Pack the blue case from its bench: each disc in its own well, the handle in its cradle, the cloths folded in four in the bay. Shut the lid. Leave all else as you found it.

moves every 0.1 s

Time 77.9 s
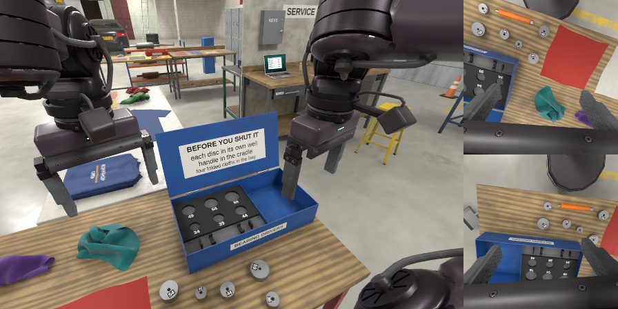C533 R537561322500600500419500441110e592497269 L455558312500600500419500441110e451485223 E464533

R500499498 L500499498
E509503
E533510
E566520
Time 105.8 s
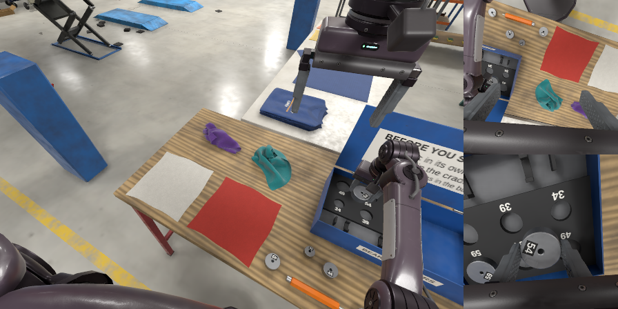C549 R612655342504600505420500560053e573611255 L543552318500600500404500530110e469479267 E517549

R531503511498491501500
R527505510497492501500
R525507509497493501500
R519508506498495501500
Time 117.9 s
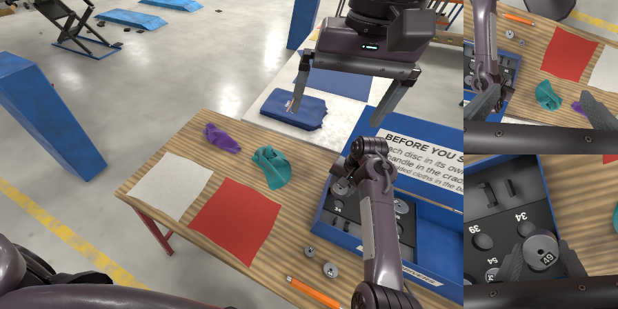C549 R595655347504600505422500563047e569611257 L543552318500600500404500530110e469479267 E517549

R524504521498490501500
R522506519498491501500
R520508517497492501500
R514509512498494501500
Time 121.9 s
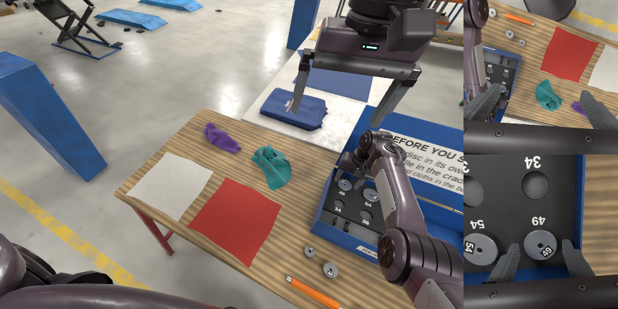C549 R606662358500600501412500548058e578595271 L543552317500600500404500530110e469479267 E517549

R483481479505500498500
R479488472506500496500
R475493467506500496500
R471494464506500497500
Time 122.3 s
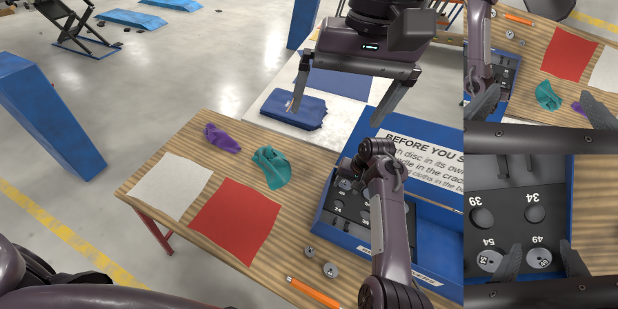C549 R598656347505599510412500548052e570612255 L543552317500600500404500530110e469479267 E517549

R469497462505500497500
R469499462504500497500
R469500462504500498500
R469501462503500498500e487511459
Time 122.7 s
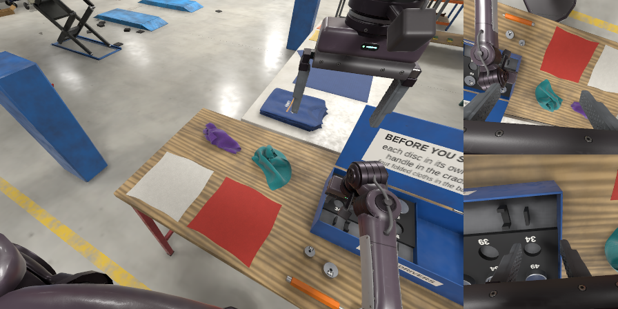C549 R585655330509598518412500548052e563622234 L543552318500600500404500530110e469479267 E517549

R470501461503500498500
R470501461503500498500
R471506463
R474514466499500501500
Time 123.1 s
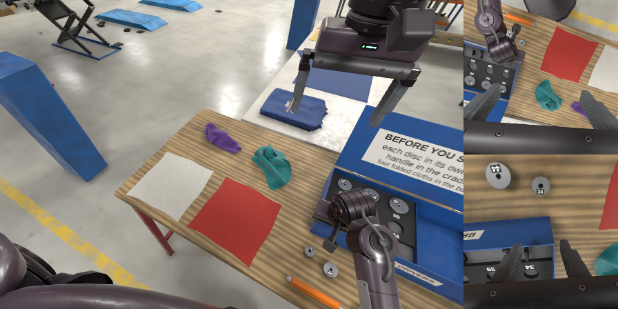C549 R573656314512597522412500548052e561624215 L543552318500600500404500530110e469479268 E517549

R479523473495500504500
R486530482490500506500
R492532489489500506500
R495529493490500505500
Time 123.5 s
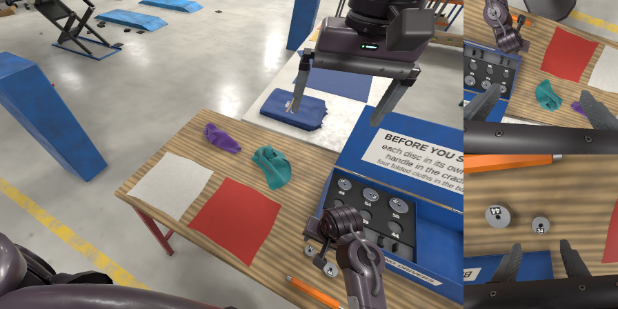C549 R567669305505599510412500548052e556624211 L543552318500600500404500530110e470479268 E517549

R497524495492500504500
R497519496494500503500
R498512497496500502500
R499504498
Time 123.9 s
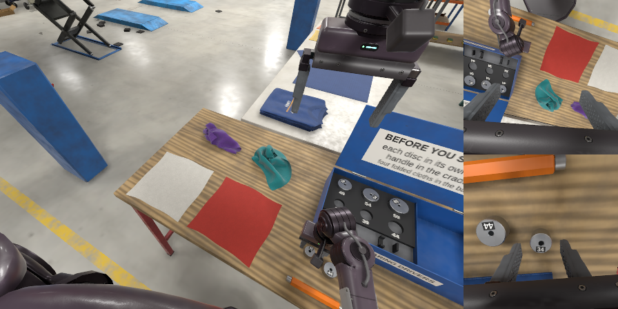C549 R566677304500600500412500548052e554624214 L543552318500600500404500530110e469479268 E517549

hold
hold
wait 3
R500500501
R501501501
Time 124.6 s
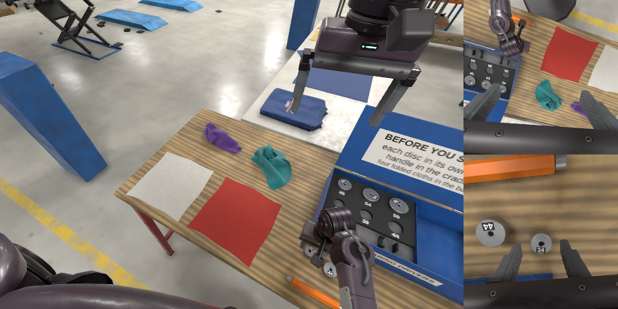C549 R566678304500600500412500548052e554624215 L543552318500600500404500530110e469479268 E517549

R500500500
hold
hold
R499505499
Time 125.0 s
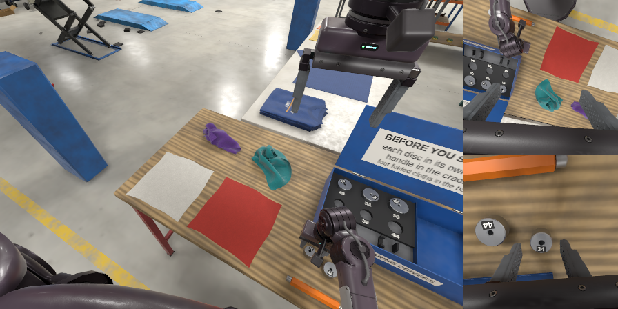C549 R566678304500600500412500548052e554624215 L543552318500600500404500530110e469479268 E517549

R499512500
R499514500
R499512499
R499507499
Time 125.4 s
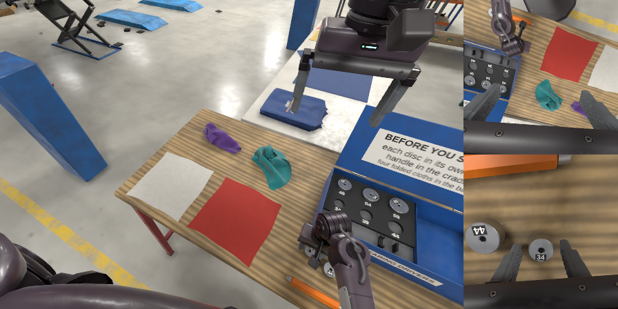C549 R566684304500600500413500548052e556624215 L543552318500600500404500530110e469479268 E517549

hold
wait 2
R499499499500500500473
hold
hold
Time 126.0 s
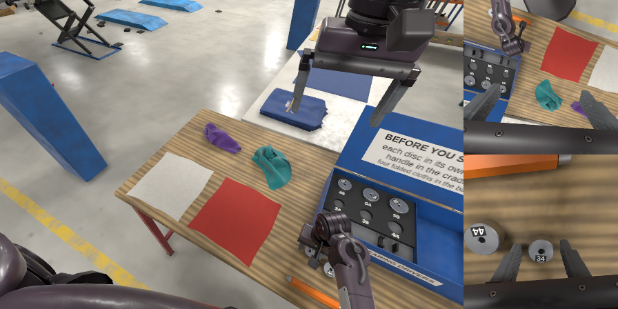C549 R566684304500600500413500548052e556624215 L543552318500600500404500530110e469479268 E517549

hold
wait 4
R499500500500500500490
hold
hold
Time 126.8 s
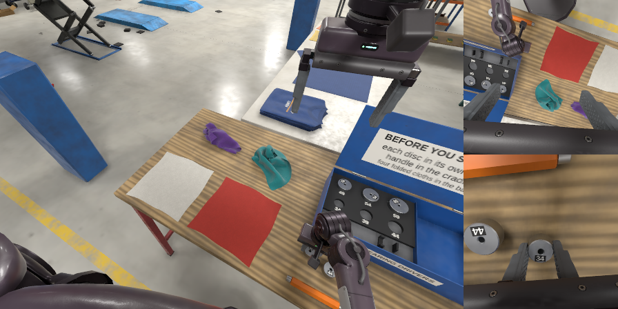C549 R566684305500600500413500548033e556624215 L543552318500600500404500530110e469479268 E517549

R499500499
hold
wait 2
R499492499
R499484499
